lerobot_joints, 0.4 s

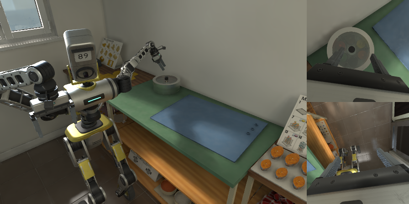R joints -22 140 50 87 -44 104 -145, 386 -254 1202, 0 0 -100, 0 -100 0, 110. L joints 97 146 -57 56 -93 96 -47, -163 734 1032, 37 35 -86, 69 -73 0, 80. Torso joints 358. Base. Camera 1093 -365 1641, -69 54 -49, 63 78 -4
{"right_j1.pos": -22.4, "right_j2.pos": 140.0, "right_j3.pos": 50.2, "right_j4.pos": 87.4, "right_j5.pos": -43.9, "right_j6.pos": 104.1, "right_j7.pos": -144.8, "right_grip.pos": 100, "left_j1.pos": 96.9, "left_j2.pos": 145.8, "left_j3.pos": -57.1, "left_j4.pos": 56.3, "left_j5.pos": -93.1, "left_j6.pos": 96.4, "left_j7.pos": -47.3, "left_grip.pos": 73, "t1.pos": 358.0, "forward.pos": 0.0, "left.pos": 0.0, "turn_left.pos": 0.0}

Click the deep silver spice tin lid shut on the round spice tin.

{"done": true}
